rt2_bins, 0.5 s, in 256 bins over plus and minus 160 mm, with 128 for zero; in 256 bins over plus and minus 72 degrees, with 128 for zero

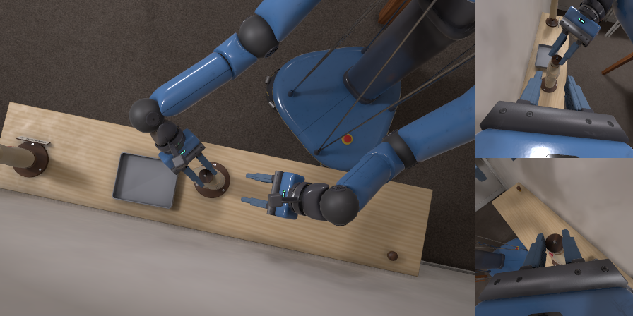R 640 -48 313, -7 76 -64, 100 8 0, 32. L 574 48 398, 49 -59 -64, -77 -64 0, 44. Base. Camera 608 40 1389, -5 -7 -100, -78 62 0

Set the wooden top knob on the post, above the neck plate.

0 129 123 131 128 128 128 132 126 132 125 131 127 127 135 128 128 128
